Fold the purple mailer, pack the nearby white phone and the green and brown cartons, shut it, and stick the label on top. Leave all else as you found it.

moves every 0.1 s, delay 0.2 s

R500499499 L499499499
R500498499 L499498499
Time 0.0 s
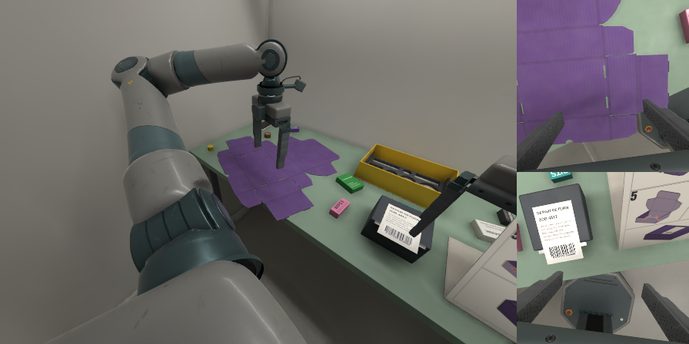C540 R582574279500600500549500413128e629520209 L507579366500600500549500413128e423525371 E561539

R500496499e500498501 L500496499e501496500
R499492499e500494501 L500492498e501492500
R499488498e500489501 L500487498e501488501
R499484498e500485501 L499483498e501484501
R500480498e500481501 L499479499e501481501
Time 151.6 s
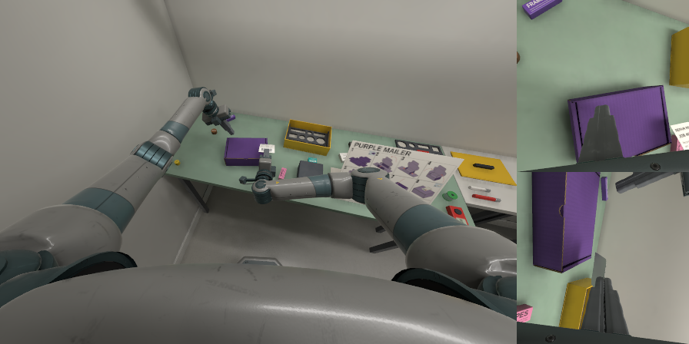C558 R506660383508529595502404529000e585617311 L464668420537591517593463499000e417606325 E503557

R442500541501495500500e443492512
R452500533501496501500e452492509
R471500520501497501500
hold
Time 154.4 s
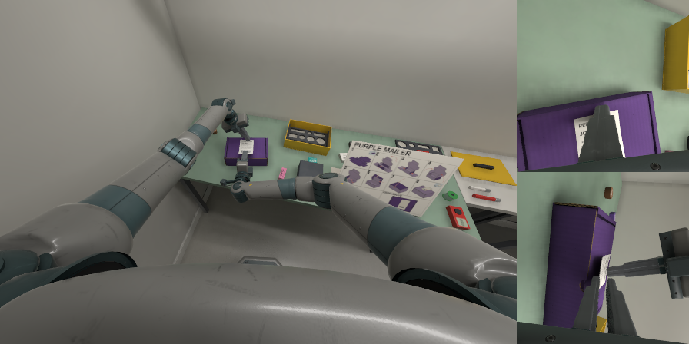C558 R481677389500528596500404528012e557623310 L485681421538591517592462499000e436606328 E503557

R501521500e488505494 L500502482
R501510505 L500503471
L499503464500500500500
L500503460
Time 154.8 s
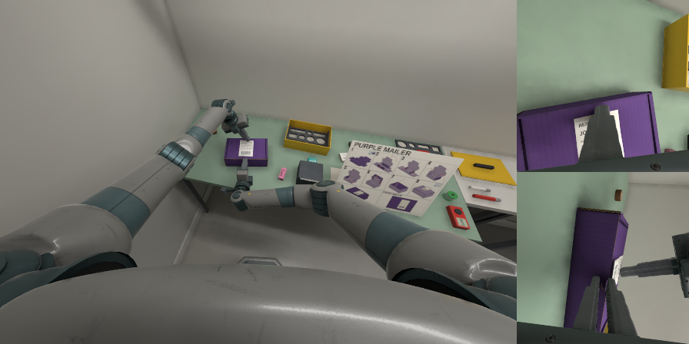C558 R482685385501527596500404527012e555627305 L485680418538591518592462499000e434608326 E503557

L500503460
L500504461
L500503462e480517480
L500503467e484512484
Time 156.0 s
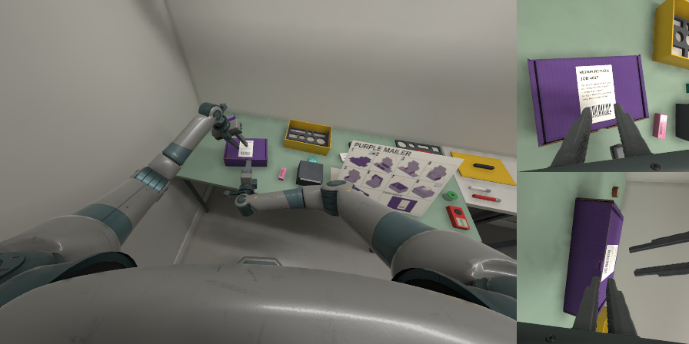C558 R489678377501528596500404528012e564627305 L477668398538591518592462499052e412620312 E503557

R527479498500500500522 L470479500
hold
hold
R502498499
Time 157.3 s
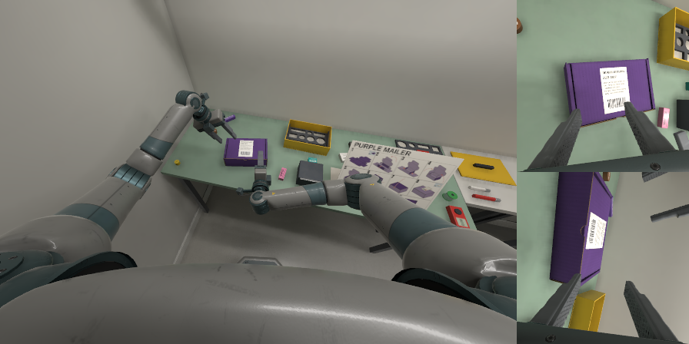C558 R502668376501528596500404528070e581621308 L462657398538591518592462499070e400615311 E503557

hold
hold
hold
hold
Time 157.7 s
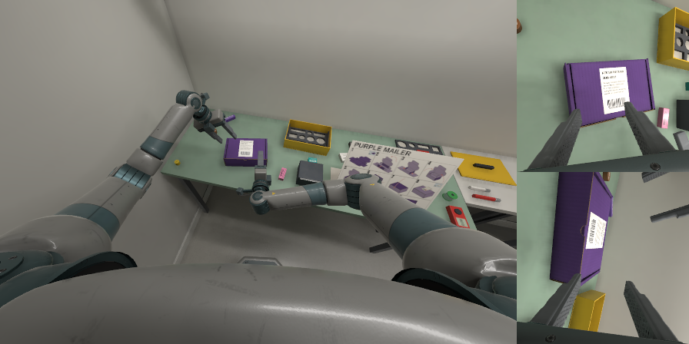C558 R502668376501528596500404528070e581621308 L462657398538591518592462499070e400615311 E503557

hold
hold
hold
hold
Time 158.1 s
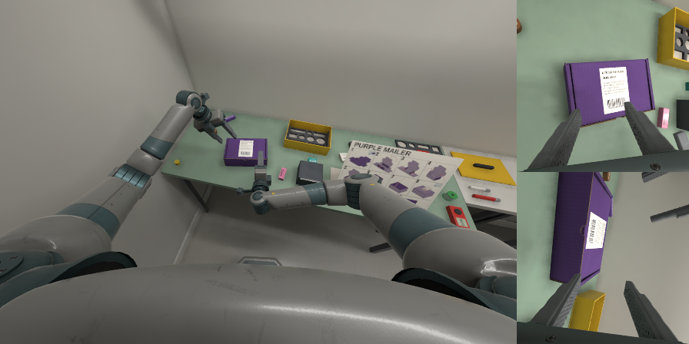C558 R502668376501528596500404528070e581621308 L462657398538591518592462499070e400615311 E503557

hold
hold
hold
R501499499
done
